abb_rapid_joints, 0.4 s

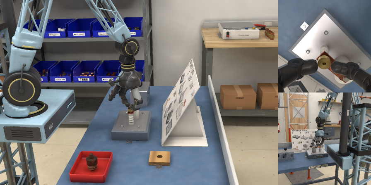R joints -24 14 8 136 -5 30 -97, 429 220 927, 0 -1 -100, -67 74 0, 22, tips 0 -24 158, 30 125 157, 0 22 160, -30 124 157. Torso joints 470. Camera 684 -1120 1520, -15 92 -36, 99 14 -4
MoveAbsJ [-23.7,14.4,8.0,136.2,-4.6,29.8,-96.7], vmax, fine, tool0;
g_MoveTo 22.4;
Set_thumb [0.0,-24.2,157.7];
Set_index [30.3,124.6,157.1];
Set_middle [0.0,21.6,160.2];
Set_ring [-30.3,124.3,157.2];
Set_torso [470.1];

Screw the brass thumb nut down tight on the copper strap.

MoveAbsJ [-15.9,14.8,16.5,136.4,-8.6,29.8,-135.7], vmax, fine, tool0;
g_MoveTo 22.7;
Set_thumb [0.0,-24.0,157.6];
Set_index [30.3,123.9,158.0];
Set_middle [0.0,22.1,160.2];
Set_ring [-30.3,124.0,157.0];
